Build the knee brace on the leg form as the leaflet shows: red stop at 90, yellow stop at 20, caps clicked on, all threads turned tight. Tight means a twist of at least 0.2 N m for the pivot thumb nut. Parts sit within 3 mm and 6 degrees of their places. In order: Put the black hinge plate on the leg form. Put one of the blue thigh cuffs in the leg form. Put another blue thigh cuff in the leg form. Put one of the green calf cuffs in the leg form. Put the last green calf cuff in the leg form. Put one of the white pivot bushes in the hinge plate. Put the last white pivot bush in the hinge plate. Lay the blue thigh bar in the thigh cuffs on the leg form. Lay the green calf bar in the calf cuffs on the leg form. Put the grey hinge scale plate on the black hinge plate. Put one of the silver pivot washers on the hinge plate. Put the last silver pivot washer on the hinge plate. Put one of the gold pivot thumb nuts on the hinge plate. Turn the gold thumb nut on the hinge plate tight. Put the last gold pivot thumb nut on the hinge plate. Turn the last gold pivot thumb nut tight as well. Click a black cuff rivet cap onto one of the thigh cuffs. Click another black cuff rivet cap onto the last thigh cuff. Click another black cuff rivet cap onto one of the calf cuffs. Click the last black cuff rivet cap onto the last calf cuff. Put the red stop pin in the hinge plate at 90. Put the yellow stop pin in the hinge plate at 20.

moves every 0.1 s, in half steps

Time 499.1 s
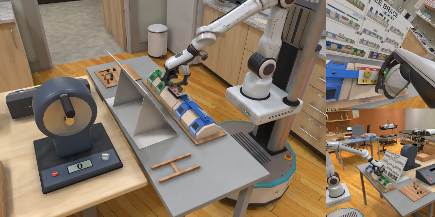C536 R520686550500600498400500504007t522546654i525585656m509564589r486561580l469560572e643583590

R503500502501538498500
R504500501503538500500
R504500501502538501500
R504500501502536501500
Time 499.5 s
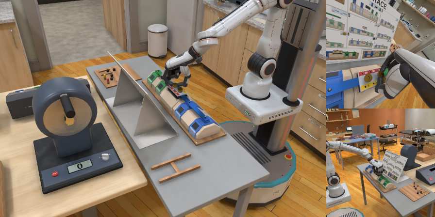C536 R521686550499600498405500531007t522546654i525585656m509564589r486561580l469560572e640583589

R502500501501532498500
R502500501501518498500
hold
Rt507513495
hold
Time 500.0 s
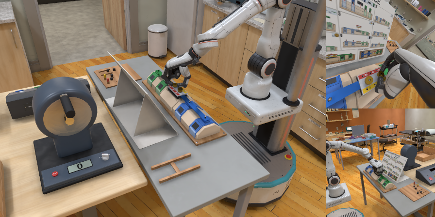C536 R521686550499600498409500541007t522546654i525585656m509564589r486561580l469560572e638583588

Rt504508497i501492497
Rt500501500i500498500
Rt500499500i500501500
Rt500499500i500501500
Rt501498499i500501499
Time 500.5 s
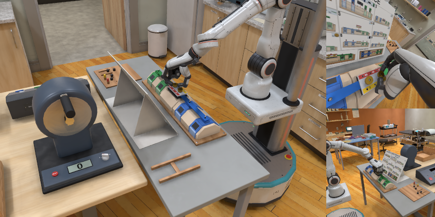C536 R521686550499600498409500541010t521544654i525587657m509564589r486561580l469560572e637583588

R502500501500502500500t501498500i500502500
Rt501495500i499506499m500499505r500498503l501498503
Rt501497501i499507500m500498510r500496505l500498505
Rt501498501m500498510r500497509l501497508
